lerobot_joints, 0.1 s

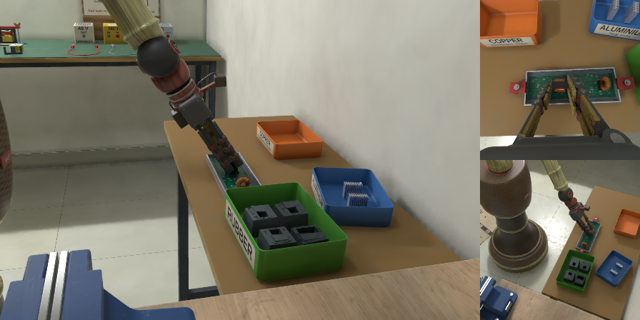R joints 8 9 75 64 94 9 74, 699 -53 41, 55 7 -84, 13 -99 -1, 33. Torso joints 270. Camera 580 -1002 451, 14 91 -40, 99 -13 4
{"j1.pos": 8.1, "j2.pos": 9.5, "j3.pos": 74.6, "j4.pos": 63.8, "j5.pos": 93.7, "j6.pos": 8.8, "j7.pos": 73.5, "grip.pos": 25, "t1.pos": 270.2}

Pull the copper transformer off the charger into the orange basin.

{"j1.pos": 8.2, "j2.pos": 9.0, "j3.pos": 72.6, "j4.pos": 66.2, "j5.pos": 92.9, "j6.pos": 8.8, "j7.pos": 74.2, "grip.pos": 0, "t1.pos": 270.3}
